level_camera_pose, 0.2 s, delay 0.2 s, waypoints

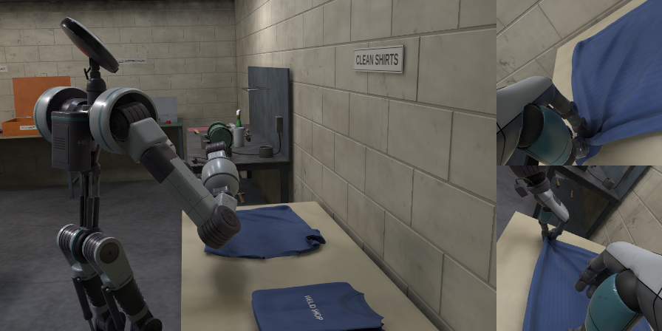R -136 587 2037, -1 100 -1, 22 1 97, 61, tips 21 17 153, 30 98 155, 6 99 154. L -217 741 2353, 7 100 3, -95 7 -31, 0, tips 23 -51 152, 34 -68 155, 5 -63 153. Base. Camera 774, -1 22 98, 100 3 0
R466647759499600499522501597061t500500500i500500500m500500500 L446685838507600503405507469000t500500500i500500500m500500500 B500500500

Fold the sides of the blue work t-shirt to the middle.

R466647760499600500522501598062 L445685839507600503405507468000t503471486i495523489m501508496 B501503494
